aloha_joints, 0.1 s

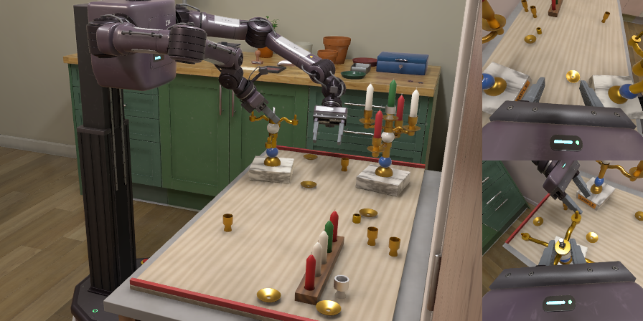R joints 93 16 -106 110 -44 -39 -45, 487 110 218, 57 42 -71, 59 -80 0, 29. L joints 84 31 -114 49 -28 52 -129, 663 149 151, 9 -75 -66, -99 -12 0, 70. Torso joints 759. Base. Camera 1027 -1627 729, -33 88 -34, 93 36 1
[1.462, 0.540, -1.990, 0.858, -0.494, 0.905, -2.255, 0.63, 1.625, 0.282, -1.857, 1.914, -0.773, -0.673, -0.787, 0.26, 0.759, 0.000, 0.000, 0.000]

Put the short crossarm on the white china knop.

[1.462, 0.541, -1.990, 0.858, -0.494, 0.905, -2.255, 0.63, 1.625, 0.280, -1.856, 1.915, -0.775, -0.672, -0.786, 0.38, 0.759, 0.000, 0.000, 0.000]
